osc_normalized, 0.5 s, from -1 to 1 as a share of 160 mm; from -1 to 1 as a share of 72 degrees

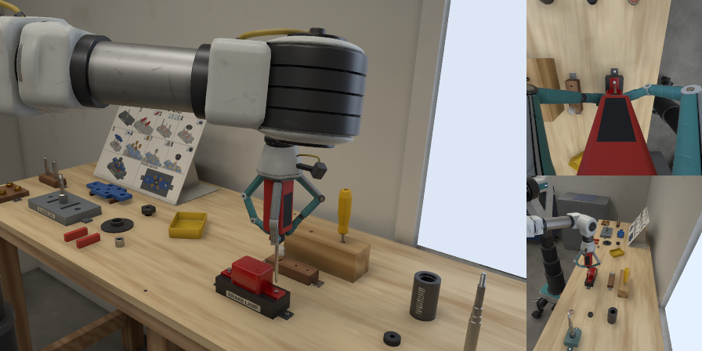R 486 -217 140, 0 0 -100, -96 29 0, 26, tips 0 -18 166, 18 10 166, -17 9 166. Base. Camera -67 -851 567, 60 74 -32, 78 -62 2

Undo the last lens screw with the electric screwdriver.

[0.008, 0.001, -0.098, 0.000, 0.000, 0.000, 0.87, 0.000, 0.000, 0.000, 0.000, 0.000, 0.000, 0.000, 0.000, 0.000, 0.000, 0.000, 0.000]
